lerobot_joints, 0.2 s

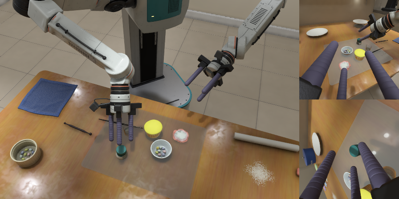R joints 143 64 24 117 33 64 102, 666 -440 80, 65 -29 -70, -67 -65 -36, 62. L joints 108 32 62 105 101 -9 18, 646 -135 170, 36 -90 -24, -88 -42 24, 73. Torso joints 571. Camera 1114 -543 815, -59 28 -76, 42 91 1
{"right_j1.pos": 143.0, "right_j2.pos": 63.5, "right_j3.pos": 23.6, "right_j4.pos": 117.2, "right_j5.pos": 33.3, "right_j6.pos": 63.7, "right_j7.pos": 102.2, "right_grip.pos": 54, "left_j1.pos": 108.5, "left_j2.pos": 31.6, "left_j3.pos": 61.7, "left_j4.pos": 105.5, "left_j5.pos": 101.1, "left_j6.pos": -8.6, "left_j7.pos": 18.4, "left_grip.pos": 63, "t1.pos": 570.8}

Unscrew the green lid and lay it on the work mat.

{"right_j1.pos": 140.8, "right_j2.pos": 62.9, "right_j3.pos": 24.4, "right_j4.pos": 115.5, "right_j5.pos": 33.2, "right_j6.pos": 62.1, "right_j7.pos": 103.1, "right_grip.pos": 54, "left_j1.pos": 110.9, "left_j2.pos": 25.3, "left_j3.pos": 58.1, "left_j4.pos": 102.8, "left_j5.pos": 115.0, "left_j6.pos": -11.8, "left_j7.pos": 14.2, "left_grip.pos": 63, "t1.pos": 570.8}
